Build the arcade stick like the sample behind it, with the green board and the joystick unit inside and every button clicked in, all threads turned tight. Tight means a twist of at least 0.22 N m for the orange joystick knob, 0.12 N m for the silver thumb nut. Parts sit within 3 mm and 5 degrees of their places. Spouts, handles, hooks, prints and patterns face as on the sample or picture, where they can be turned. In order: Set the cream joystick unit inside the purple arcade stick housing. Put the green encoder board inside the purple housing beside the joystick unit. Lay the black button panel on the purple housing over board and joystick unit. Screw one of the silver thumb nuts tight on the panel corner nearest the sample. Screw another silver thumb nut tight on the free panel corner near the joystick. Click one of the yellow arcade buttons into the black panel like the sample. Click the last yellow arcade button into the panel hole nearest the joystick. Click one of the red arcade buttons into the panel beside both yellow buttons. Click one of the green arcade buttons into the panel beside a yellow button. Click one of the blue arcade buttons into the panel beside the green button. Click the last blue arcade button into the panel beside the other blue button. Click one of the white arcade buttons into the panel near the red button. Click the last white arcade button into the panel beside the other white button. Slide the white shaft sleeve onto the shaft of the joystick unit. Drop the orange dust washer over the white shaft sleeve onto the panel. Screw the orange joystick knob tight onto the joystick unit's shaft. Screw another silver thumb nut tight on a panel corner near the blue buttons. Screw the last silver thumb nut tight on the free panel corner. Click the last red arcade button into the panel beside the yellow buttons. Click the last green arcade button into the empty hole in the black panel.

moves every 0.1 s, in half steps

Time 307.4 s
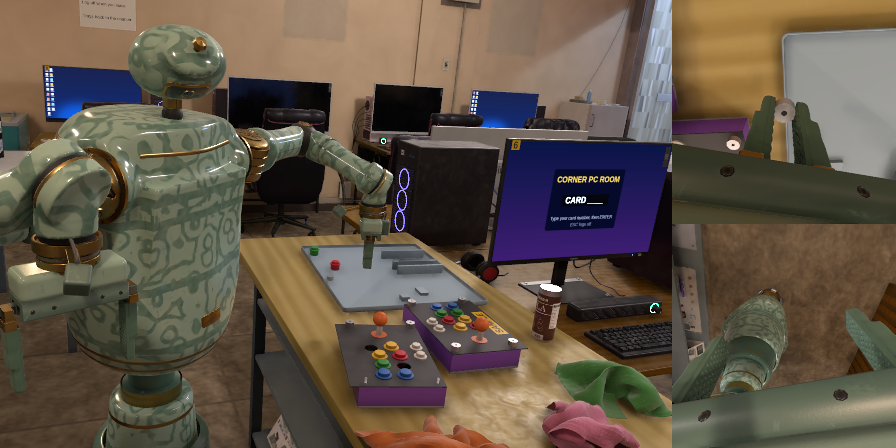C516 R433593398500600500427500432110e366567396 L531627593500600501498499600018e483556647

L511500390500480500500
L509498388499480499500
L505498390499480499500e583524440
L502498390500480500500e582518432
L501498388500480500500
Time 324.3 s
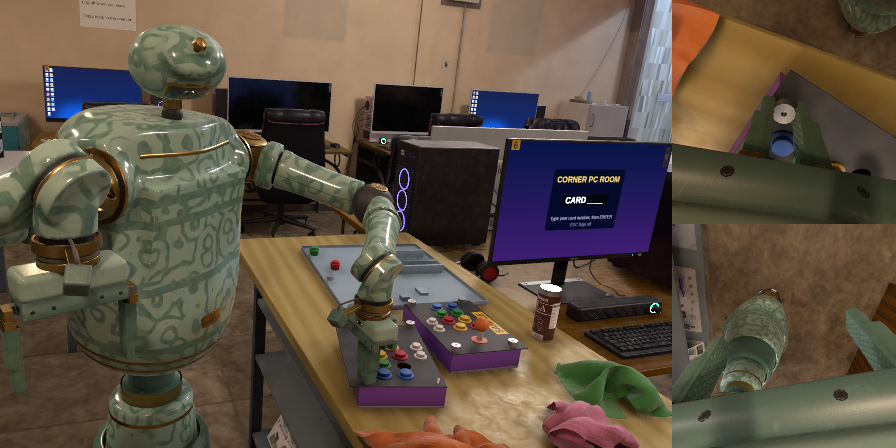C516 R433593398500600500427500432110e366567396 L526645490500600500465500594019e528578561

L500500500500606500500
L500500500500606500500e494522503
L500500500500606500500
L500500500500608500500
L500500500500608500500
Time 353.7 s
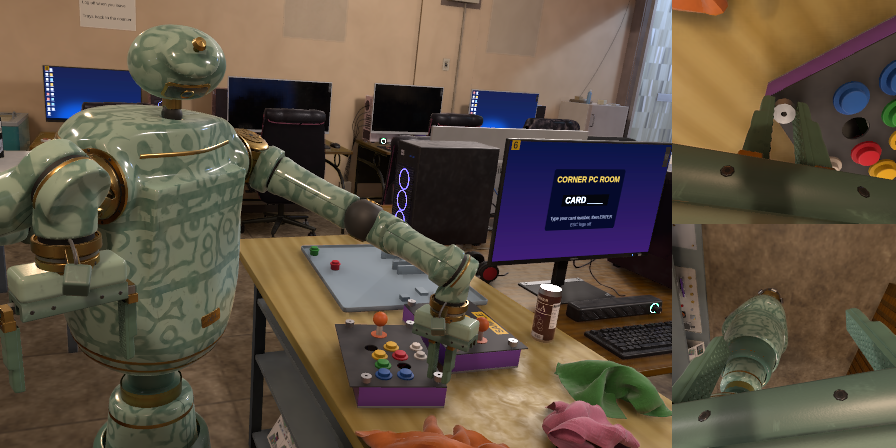C516 R433593398500600500427500432110e366567396 L561645494500600500424499565019e524586555

L499502499500604500500
L499502499500606500500
L499502499500604500500
L499502499500606500500
L499502499500606500500
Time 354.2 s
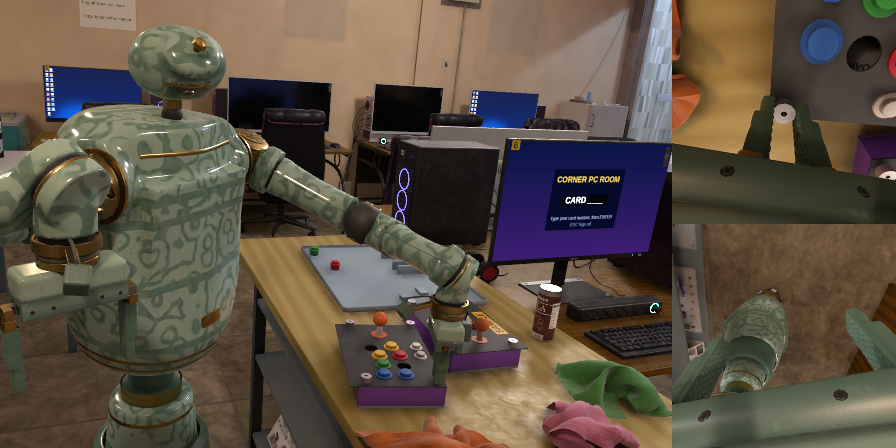C516 R433593398500600500427500432110e366567396 L561645494500600501513499599019e523587555

L499502499500606500500
L499502499500606500500
L499502499500606500500
L499502499500604500500
L499502499500604500500
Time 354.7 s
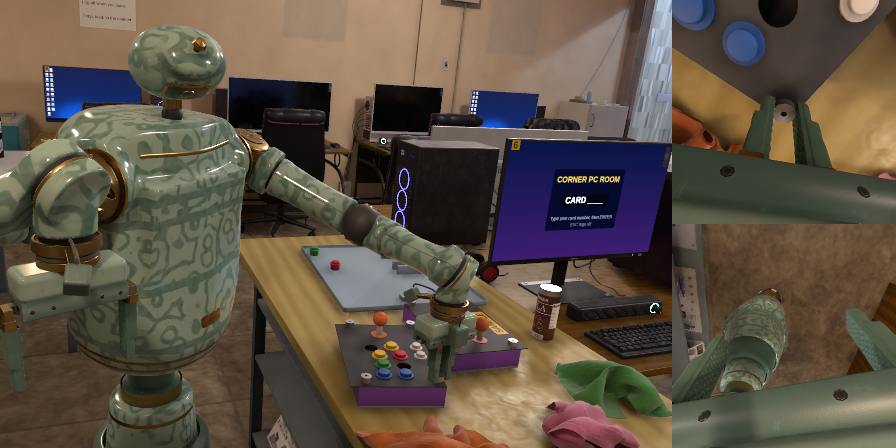C516 R433593398500600500427500432110e366567396 L561645494500600501591500542019e522588554

L499502499500606500500
L499502499500606500500
L499502499500606500500
L499502499500606500500
L499502499500606500500
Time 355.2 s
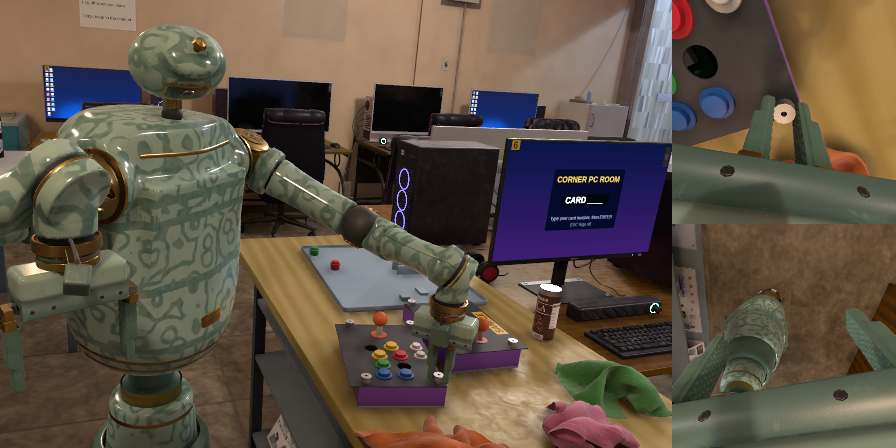C516 R433593398500600500427500432110e366567396 L561645494500600501584500446019e522589554

L499502499500604500500
L499502499500606500500
L500502500500606500500
L500502500500606500500
L500502500500606500500
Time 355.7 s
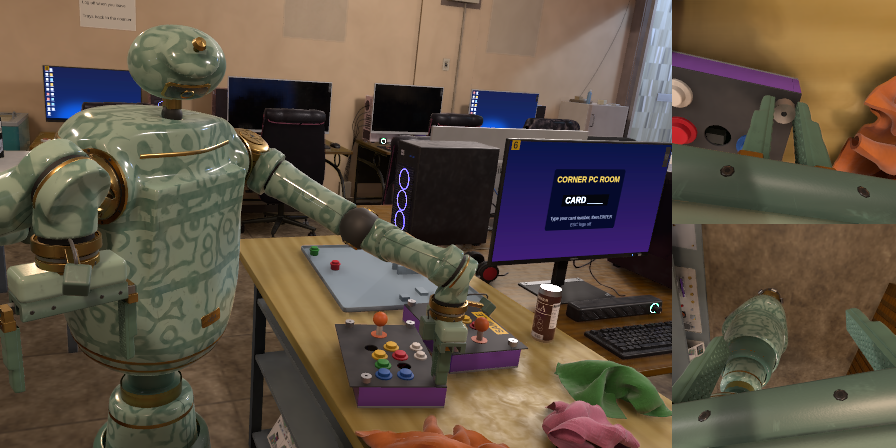C516 R433593398500600500427500432110e366567396 L561645494500600501500501400019e522590554

L500502500500606500500
L500502500500604500500
L500502500500604500500
L500502500500606500500
L500502500500606500500
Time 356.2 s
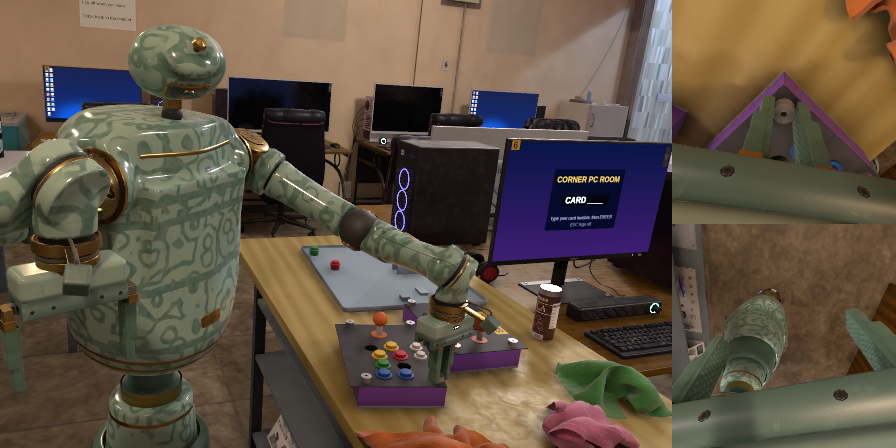C516 R433593398500600500427500432110e366567396 L561645494500600500416500446019e521591554

L500502500500598500500
L500502500500560500500
L500502500500522500500
hold
hold
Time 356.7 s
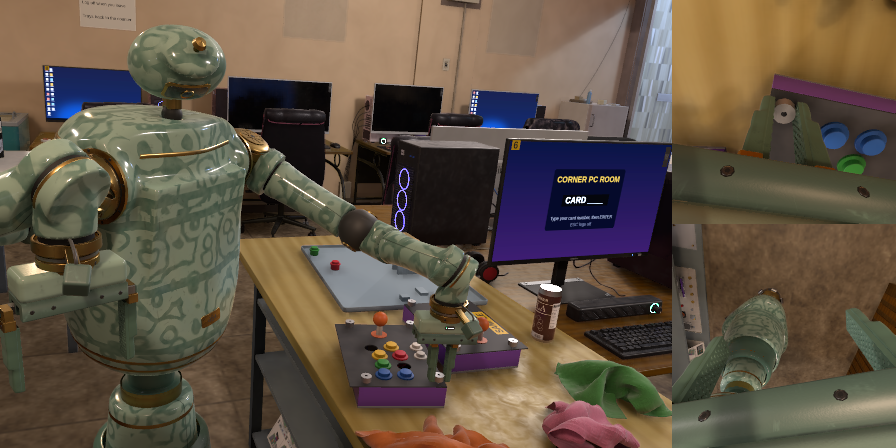C516 R433593398500600500427500432110e366567396 L561645494500600500400500490019e521591554

L500500500
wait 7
L500500500500500500510
L500500500500496500508
L499500499500484500500
L499498499500448500500
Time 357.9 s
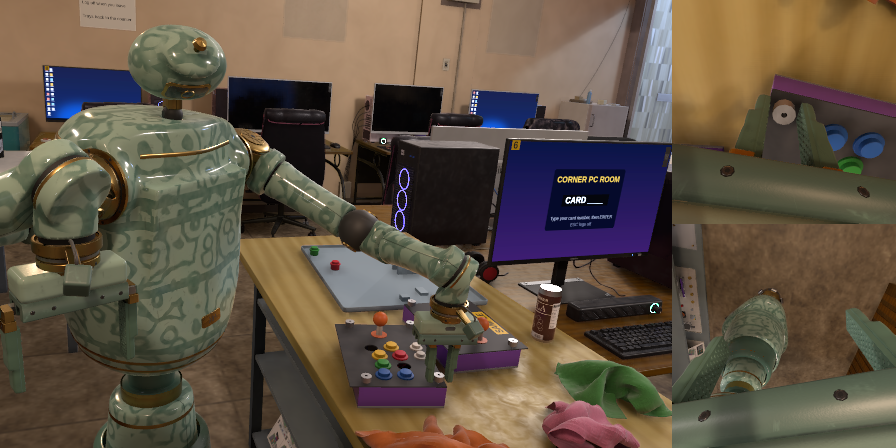C516 R433593398500600500427500432110e366567396 L561645494500600500401500485027e521591554

L499498501500412500500
L499500501500398500500
L500500500500394500500
L500498500500394500500
L499498501500396500500
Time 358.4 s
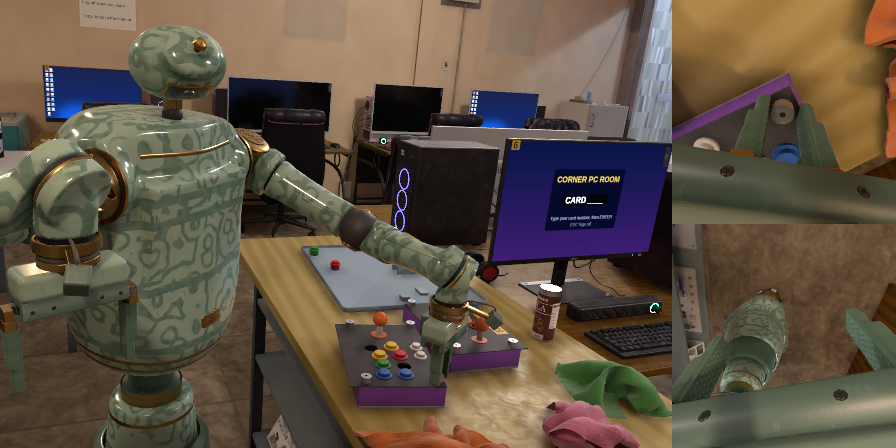C516 R433593398500600500427500432110e366567396 L560645493500600500454500411027e521591554

L500500503500394500500
L501500501500394500500
L500500500500394500500
L500498500500394500500
L499498501501394501500
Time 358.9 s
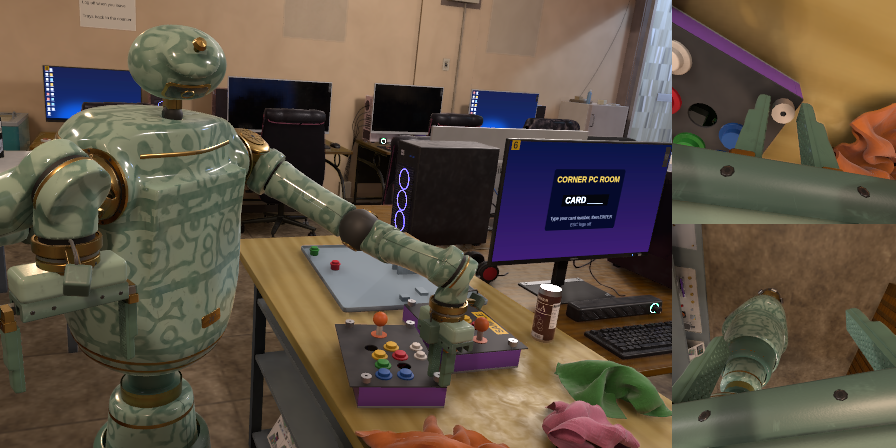C516 R433593398500600500427500432110e366567396 L561645494500600500551500414027e521591554

L499500501501394501500
L499500501500394500500
L500500500500394500500
L500500500500396500500
L500498500500394500500
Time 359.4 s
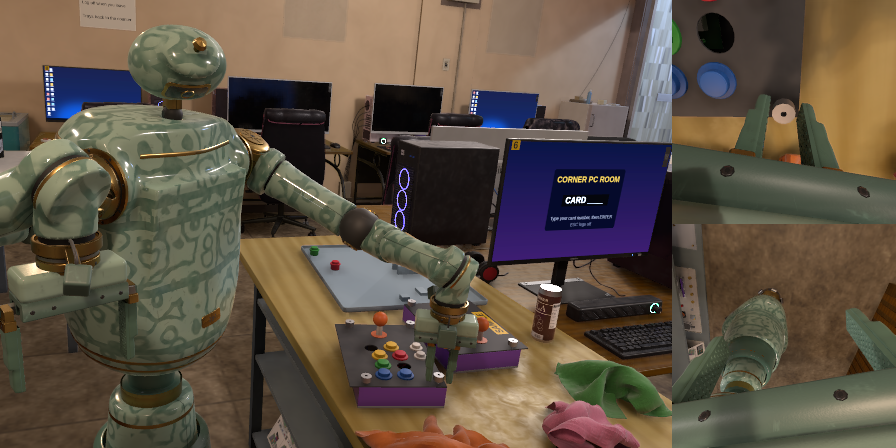C516 R433593398500600500427500432110e366567396 L561645494500600501599500489027e521590554

L499498501500394500500
L499500501500394500500
L499500501500394500500
L500498500500396500500e506492503
L500498500500394500500
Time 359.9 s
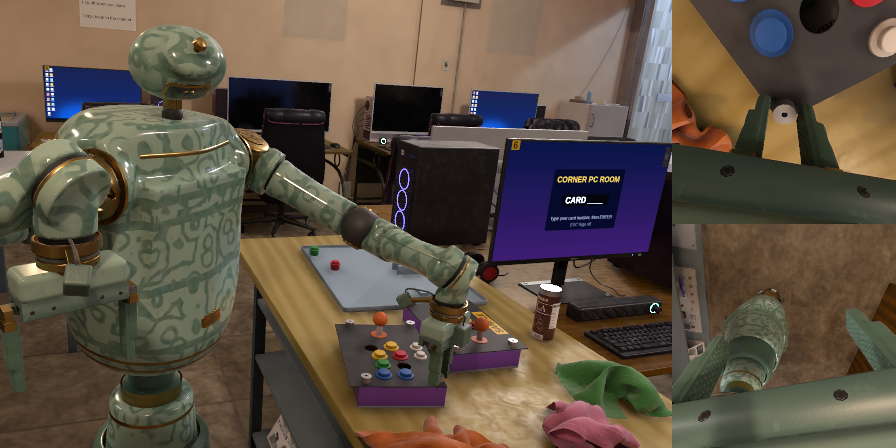C516 R433593398500600500427500432110e366567396 L560645494500600501554499584027e522589554

L500498500500394500500
L499498501499394501500
L499500501500394500500
L500500500500394500500
L499498499499394499500
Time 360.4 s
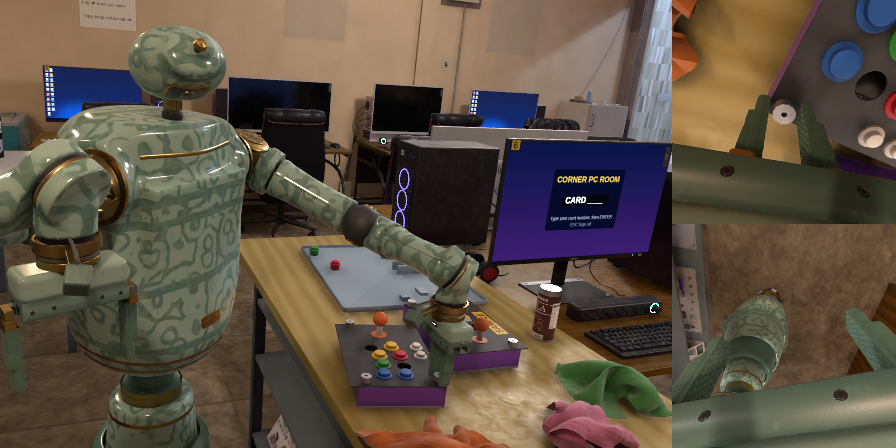C516 R433593398500600500427500432110e366567396 L561645494500600501456499590027e523588554

L499498501500394500500
L499500501500404500473
L500500500500444500500
L500498500500494500500
L500498500500548500500
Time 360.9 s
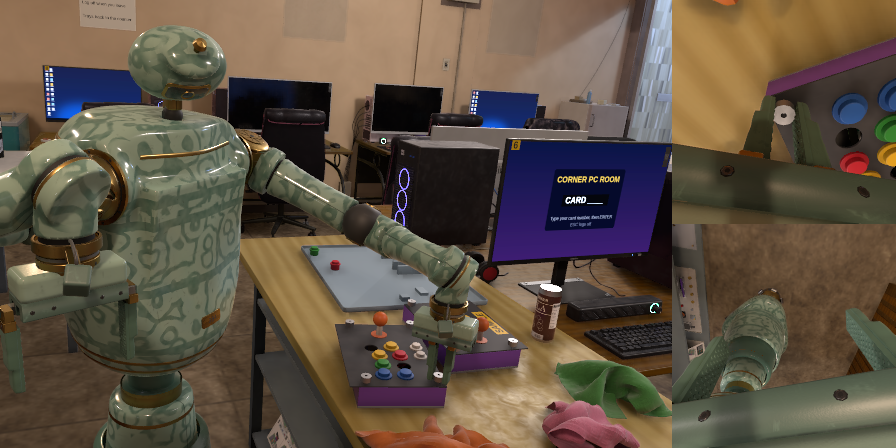C516 R433593398500600500427500432110e366567396 L560645494500600501412499547018e523588555

L500498500500588500500
L500498500500604500500
L500498500500608500500
L500498500500606500500
L500498500500606500500
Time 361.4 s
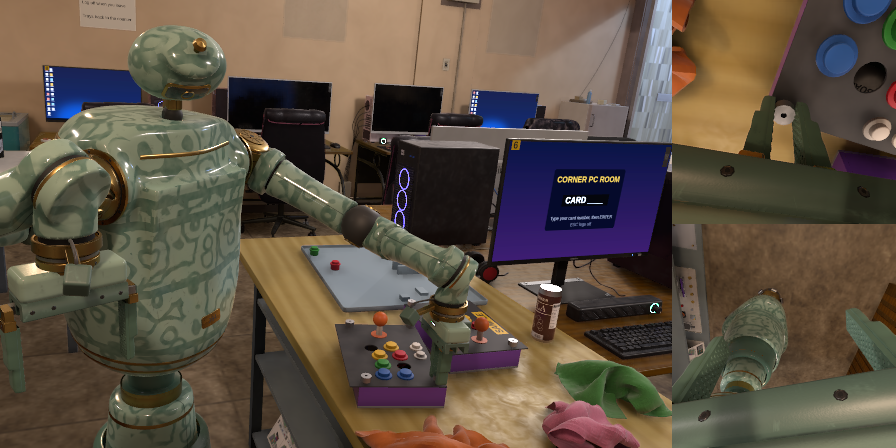C516 R433593398500600500427500432110e366567396 L560645494500600501476499597018e522589554

L500498500500606500500
L501498499500606500500
L501498499499606501500
L501498499499606501500
L501498499499606501500
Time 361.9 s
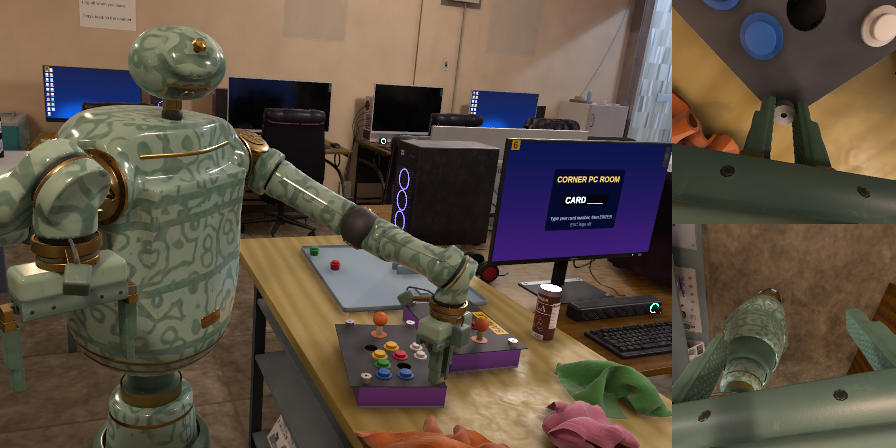C516 R433593398500600500427500432110e366567396 L560645494500600501577499564018e522590554

L501498499499606501500
L500498497499606501500
L500498497500606500500
L499498499500606500500
L499498499500604500500
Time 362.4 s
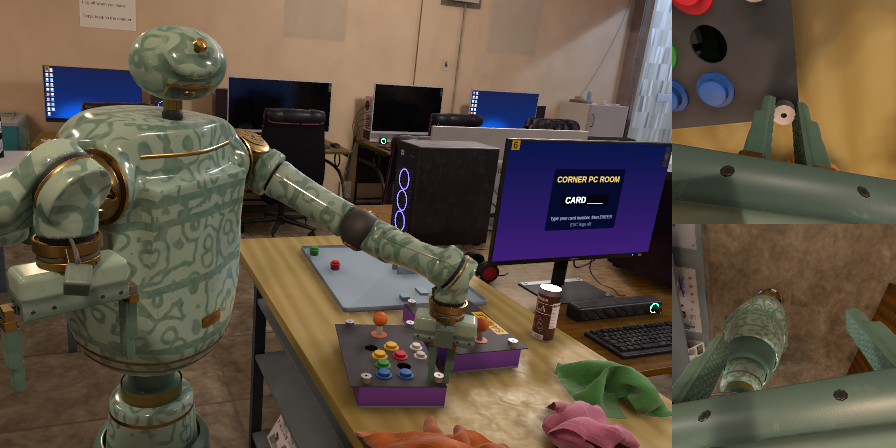C516 R433593398500600500427500432110e366567396 L561645494500600501594500467018e521591554

L499498499501606501500
L499498499501606501500
L499498499500606500500
L499498499500606500500
L499498499501606501500
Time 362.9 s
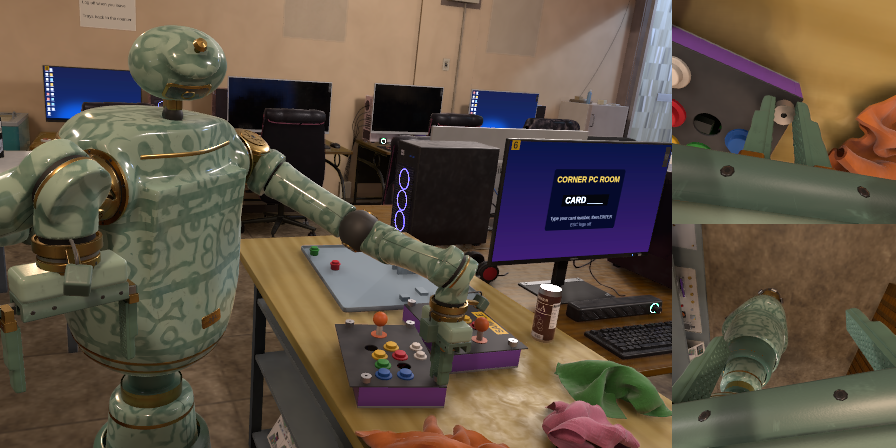C516 R433593398500600500427500432110e366567396 L561645494500600500522500402018e521591554

L499498499500606500500
L499498499500606500500
L497498500501606499500
L497498500500604500500
L497498500500606500500e501494501
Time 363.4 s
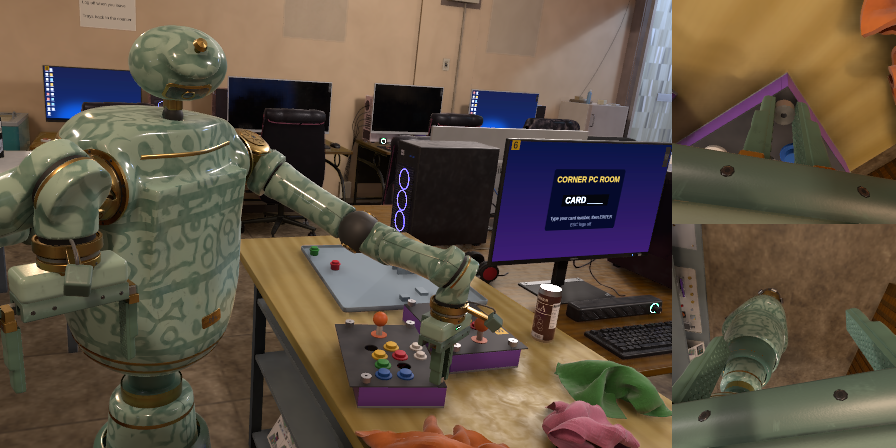C516 R433593398500600500426500432110e366567396 L561645494499600500428500430018e521592553

L499498501499606499500
L499498501500598500500
L499498501500560500500
hold
L500498500500504500500
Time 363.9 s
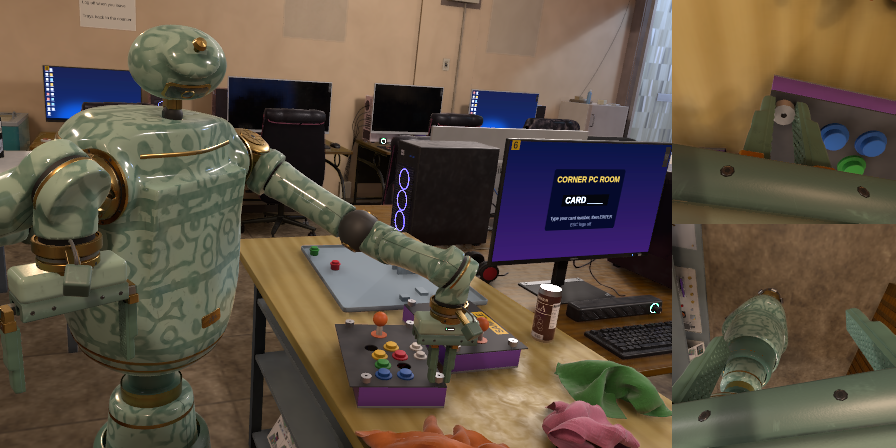C516 R433593398500600500426500432110e366567396 L560645494500600500400500491018e521591554

hold
hold
hold
hold
L499498501500494500510
L499500501500484500509
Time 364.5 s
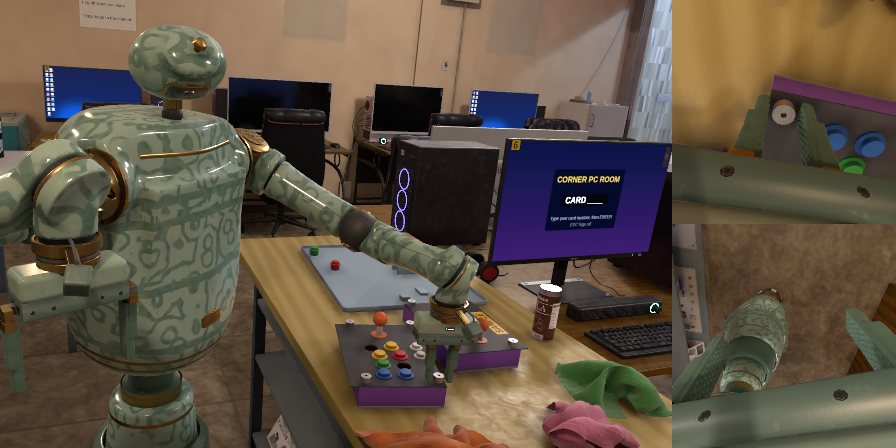C516 R433593398500600500427500432110e366567396 L560645494500600501401500488028e521591554

L499500501500448500500
L500500500500412500500
L500500500500398500500
L500498500500394500500
L499498501500394500500
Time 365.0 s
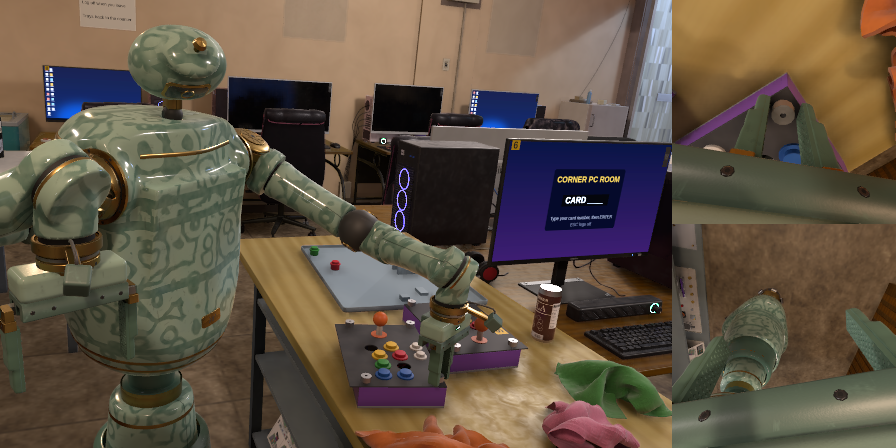C516 R433593398500600500427500432110e366567396 L561645494500600500445500417027e521591554

L499498501500394500500
L499500501500394500500
L500500500500394500500
L500500500500394500500
L500498500500394500500
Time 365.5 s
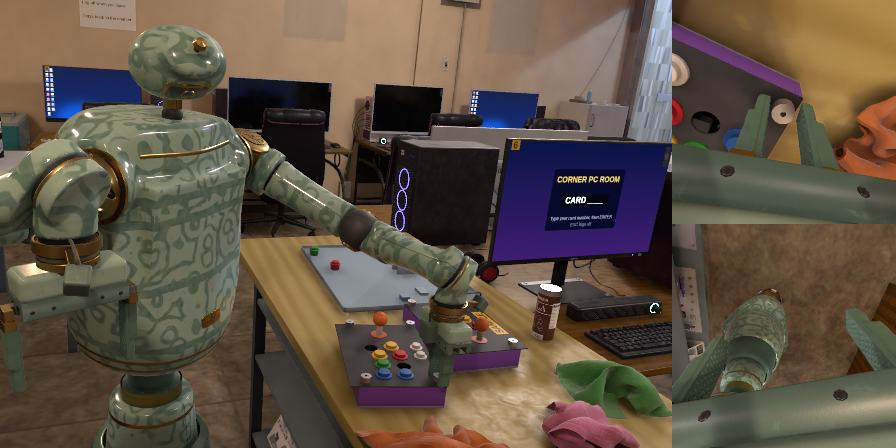C516 R433593398500600500427500432110e366567396 L560645494500600500542500409027e521591554

L500498503500394500500
L499498501501394501500
L500500500501394501500
L500498500500394500500
L499498501500396500500
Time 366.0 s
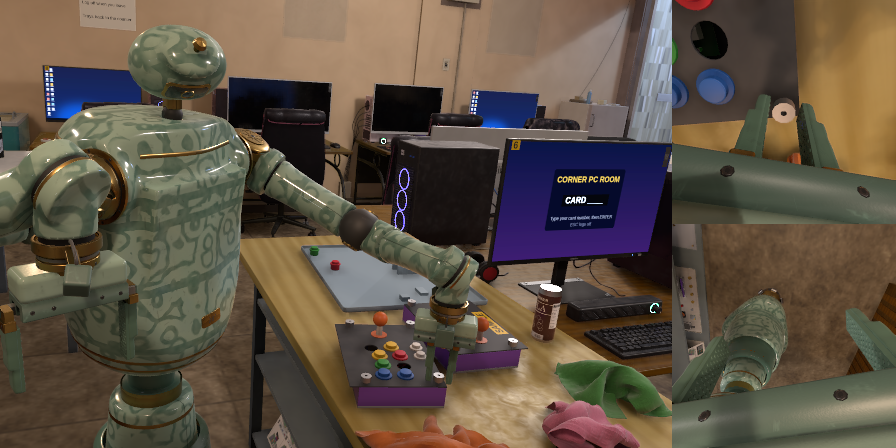C516 R433593398500600500427500432110e366567396 L560645494500600500599500488027e521590554

L499500501500394500500
L500500500500394500500
L500498500500394500500e504492502
L500498500500394500500
L499500501500394500500
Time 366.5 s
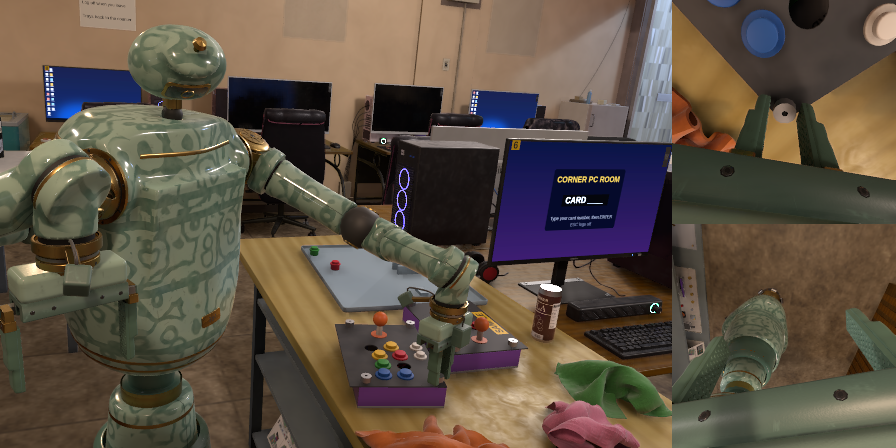C516 R433593398500600500427500432110e366567396 L561645494500600501562499579027e522589554

L499500501500394500500
L500498500500394500500
L500498500500394500500
L500498500500394500500
L499498501500394500500
